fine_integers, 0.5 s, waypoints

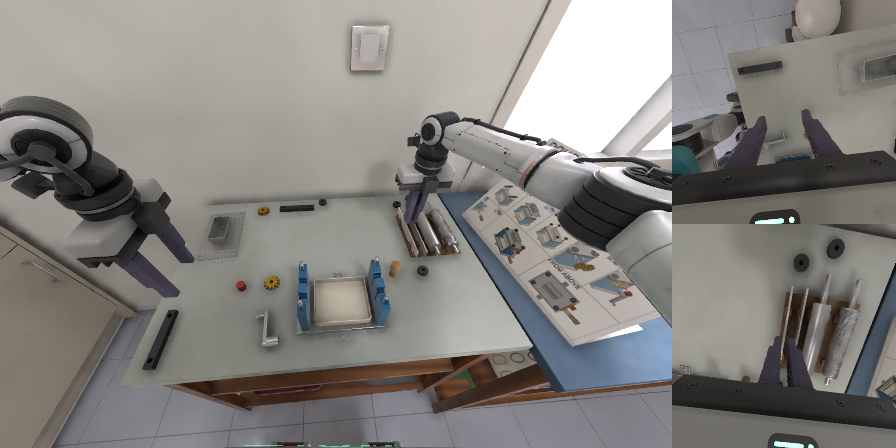R 620 -219 78, -1 0 -100, 9 -100 0, 10. L 372 291 177, 0 0 -100, 100 7 0, 60. Base. Head 0 46. Camera 151 0 535, 70 0 -72, 0 -100 0
62039,-21908,7793,-31374,-1455,97,970,37205,29077,17671,21407,22986,-13,5993,0,0,0,-6,8004

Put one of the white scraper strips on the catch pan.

61949,-21893,4637,-31383,-1322,-42,985,37216,29043,17692,21405,23002,5,5993,-1,5,-1,-27,8003
